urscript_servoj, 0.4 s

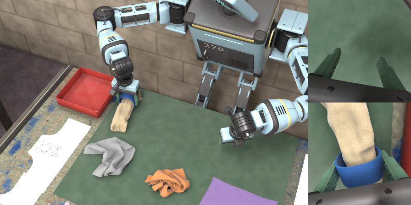R joints 115 62 -91 111 88 -87 42, 471 -313 892, -1 1 -100, 13 -99 -1, 73. L joints 117 35 -84 81 107 -98 -96, 535 179 950, -27 -18 -95, -58 82 1, 70. Torso joints 392. Base. Camera 1405 322 2158, -58 -31 -75, -44 90 -3
servoj([2.0092, 1.0749, -1.5815, 1.9407, 1.5443, -1.5245, 0.7391]) # right
rq_move(86) # right
servoj([2.0443, 0.6050, -1.4747, 1.4154, 1.8675, -1.7079, -1.6777]) # left
rq_move(93) # left
set_torso([0.392])
set_base([0.000, 0.000, 0.0000])

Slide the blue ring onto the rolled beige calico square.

servoj([2.0077, 1.0747, -1.5817, 1.9407, 1.5429, -1.5230, 0.7401]) # right
rq_move(98) # right
